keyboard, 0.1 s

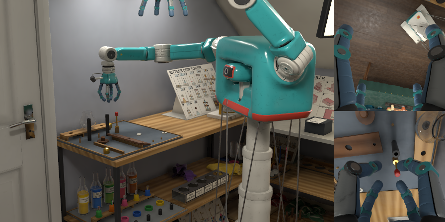R -271 442 2048, 1 100 0, 7 0 100, 36, tips 0 -25 123, 25 0 123, 0 25 123, -25 0 123. L -10 28 1406, 0 100 0, -32 0 95, 126, tips 0 73 123, 73 0 123, 0 -73 123, -73 0 123. Base. Camera 1493, 0 24 97, 100 0 0

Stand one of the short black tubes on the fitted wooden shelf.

R> a3 f7 w2 B 1 0 -0.1
